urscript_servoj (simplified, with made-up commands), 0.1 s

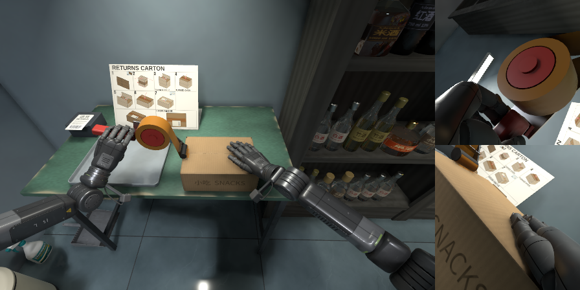R joints 39 34 -54 98 27 -32 23, 549 -58 806, 37 27 -89, 72 52 46, 28, tips 50 105 74, 27 143 97, 4 153 102, -18 145 97, -40 123 85. L joints 39 65 -68 92 -108 -56 134, 564 333 955, 100 0 -3, -2 56 -83, 14, tips 22 -34 123, 22 -65 126, 5 -60 125, -12 -56 120, -28 -58 109. Torso joints 270. Base. Head 3 41. Camera 104 7 1364, 72 4 -69, 6 -100 0
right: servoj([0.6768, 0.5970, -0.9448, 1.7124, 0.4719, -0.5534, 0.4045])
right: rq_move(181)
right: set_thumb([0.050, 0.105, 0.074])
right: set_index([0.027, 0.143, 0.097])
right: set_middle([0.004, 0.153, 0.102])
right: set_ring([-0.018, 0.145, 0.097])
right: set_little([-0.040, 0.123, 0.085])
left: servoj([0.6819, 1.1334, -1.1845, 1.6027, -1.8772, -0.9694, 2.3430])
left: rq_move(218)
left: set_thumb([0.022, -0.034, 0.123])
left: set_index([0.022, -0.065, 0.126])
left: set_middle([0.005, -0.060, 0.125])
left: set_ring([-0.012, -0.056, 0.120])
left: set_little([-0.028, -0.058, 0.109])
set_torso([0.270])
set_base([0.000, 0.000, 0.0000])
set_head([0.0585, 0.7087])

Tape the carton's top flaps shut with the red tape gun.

right: servoj([0.6800, 0.5931, -0.9591, 1.6989, 0.4773, -0.5725, 0.3984])
right: rq_move(190)
right: set_thumb([0.051, 0.105, 0.074])
right: set_index([0.027, 0.140, 0.100])
right: set_middle([0.005, 0.148, 0.108])
right: set_ring([-0.017, 0.142, 0.100])
left: servoj([0.6920, 1.1415, -1.1858, 1.6157, -1.8907, -0.9451, 2.3210])
left: rq_move(255)
left: set_thumb([0.012, -0.071, 0.103])
left: set_index([0.020, -0.040, 0.116])
left: set_middle([0.005, -0.048, 0.119])
left: set_ring([-0.012, -0.055, 0.119])
left: set_little([-0.028, -0.059, 0.109])
set_base([0.000, 0.000, 0.0001])
